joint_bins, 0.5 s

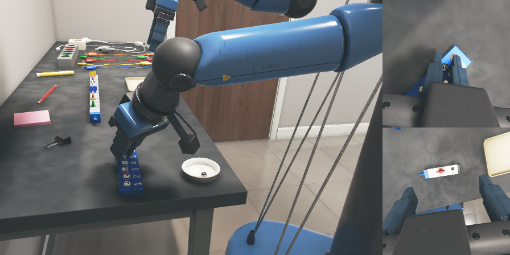R joints 0 0 112 1 -96 -4, 485 -214 915, 27 2 -96, 7 -100 0, 94. L joints -3 4 75 29 -55 -54, 539 101 773, 41 -42 -81, -71 -70 1, 15. Torso joints 745. Camera 478 622 1049, -11 -91 -40, -99 10 6

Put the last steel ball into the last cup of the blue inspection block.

128 128 129 128 128 128 255 133 114 160 125 106 122 40 128
